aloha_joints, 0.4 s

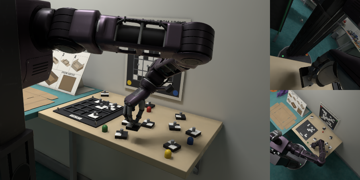R joints 61 91 -88 119 114 -75 -111, 241 -308 74, 3 1 -100, -63 78 -1, 5, tips 12 29 105, 20 47 105, 5 47 105, -8 34 51, -17 33 47. Torso joints 643. Base. Camera -483 -465 404, 94 21 -28, 23 -97 6
[1.065, 1.592, -1.533, 2.080, 1.994, -1.307, -1.946, 0.07, 0.012, 0.029, 0.105, 0.020, 0.047, 0.105, 0.005, 0.047, 0.105, -0.008, 0.034, 0.051, -0.017, 0.033, 0.047, 0.643, 0.000, 0.000, 0.000]

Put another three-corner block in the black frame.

[1.223, 1.349, -1.601, 2.100, 1.979, -1.191, -1.646, 0.00, 0.014, 0.036, 0.103, 0.019, 0.043, 0.104, 0.005, 0.045, 0.104, -0.009, 0.035, 0.050, -0.017, 0.034, 0.046, 0.643, 0.000, 0.000, 0.000]
